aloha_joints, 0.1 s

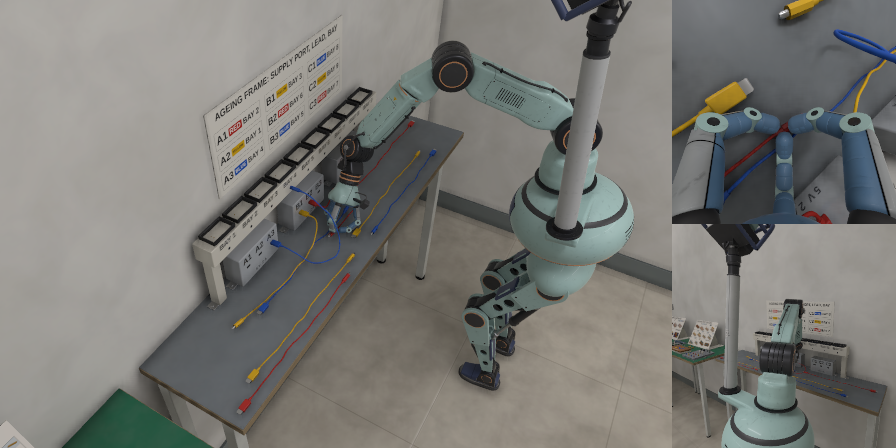R joints -26 53 85 -129 -34 127, 483 384 7, -3 53 -85, 83 49 27, 9, tips 0 -14 132, 12 7 132, -9 6 129. Torso joints 278. Base. Camera -125 1416 1178, 37 -62 -69, -86 -51 0
[-0.447, 0.923, 1.478, -2.245, -0.597, 2.219, 0.07, 0.000, -0.014, 0.132, 0.012, 0.007, 0.132, -0.009, 0.006, 0.129, 0.278, 0.000, 0.000, 0.000]

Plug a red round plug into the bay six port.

[-0.448, 0.937, 1.468, -2.243, -0.595, 2.218, 0.03, 0.000, -0.010, 0.133, 0.008, 0.005, 0.132, -0.009, 0.005, 0.132, 0.278, 0.000, 0.000, 0.000]
